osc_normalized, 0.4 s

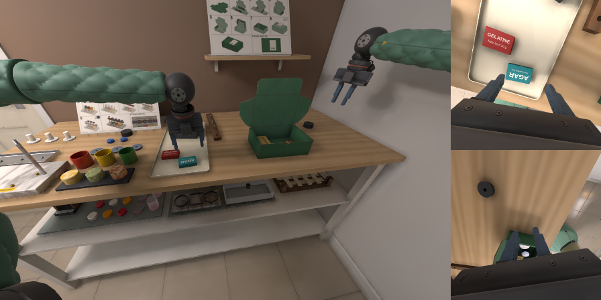R 891 -332 1044, -3 12 -99, -69 -72 -6, 29. L 588 249 933, 13 6 -99, 46 -89 1, 84. Base. Camera 148 19 1238, 81 17 -57, 20 -98 0

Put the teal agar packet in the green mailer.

[0.006, -0.002, -0.006, -0.004, -0.001, 0.000, 0.48, -0.028, 0.065, -0.075, 0.003, 0.010, 0.009, -0.53, 0.000, 0.000, 0.000]
